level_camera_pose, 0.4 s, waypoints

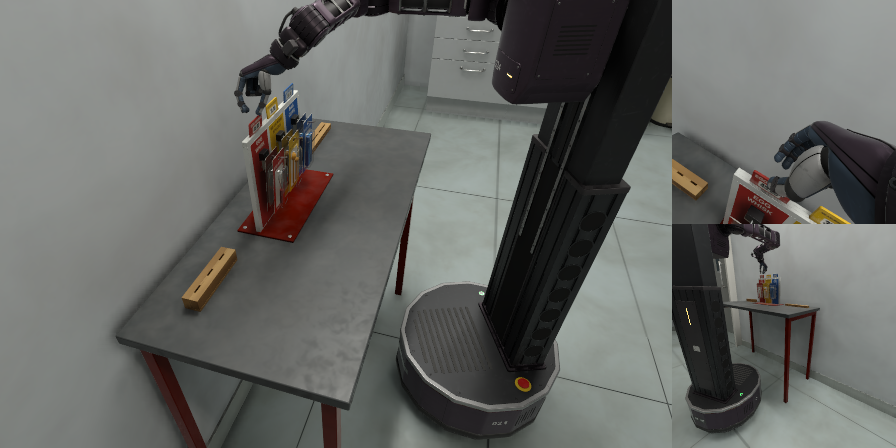R -183 377 869, -18 93 -32, -96 -9 26, 18, tips 13 24 105, 20 54 105, 5 54 105, -8 34 54, -18 33 49. Base. Camera 1459, -1 62 78, 100 1 0
R454594467482593468404491526018t500500500i500500500m500500500r500500500l500500500 B500500500

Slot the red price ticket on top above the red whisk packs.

R454594467483593468404491526018l500500501
